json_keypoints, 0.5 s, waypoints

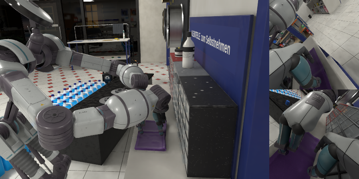R 780 -96 875, 13 2 -99, 5 100 3, 38, tips 21 18 153, 22 99 154, 9 55 93. L 678 -86 875, 19 -2 -98, 5 100 -2, 38, tips 22 -17 153, 22 -98 154, 9 -55 93. Camera 765 -1116 1422, -11 95 -31, 99 10 -5
{"right": {"points": [764.3, -98.9, 994.4, 778.2, -125.3, 874.5, 781.0, -67.1, 876.2], "thumb": [21.3, 17.8, 153.0], "index": [21.7, 98.5, 154.3], "middle": [8.9, 54.5, 92.5]}, "left": {"points": [655.6, -83.1, 992.3, 679.9, -56.9, 874.1, 677.0, -115.2, 875.0], "thumb": [21.6, -17.4, 152.6], "index": [21.5, -98.0, 154.4], "middle": [8.9, -54.5, 92.7]}}

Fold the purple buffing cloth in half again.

{"right": {"points": [763.7, -96.5, 976.8, 778.1, -123.0, 857.0, 781.0, -64.1, 858.8], "thumb": [21.4, 17.1, 152.6], "middle": [8.9, 54.5, 92.6]}, "left": {"points": [655.2, -85.7, 974.1, 679.6, -59.6, 855.8, 676.8, -118.3, 856.9], "thumb": [21.6, -17.6, 152.7], "middle": [8.9, -54.5, 92.8]}}
